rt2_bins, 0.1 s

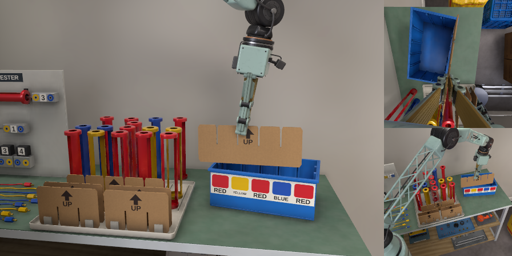R 958 -42 1074, -13 9 -99, -66 -75 2, 2. Base. Camera 374 -948 1311, 41 89 -22, 91 -42 -1

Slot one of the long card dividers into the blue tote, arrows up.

0 143 132 128 127 126 126 255 128 128 128
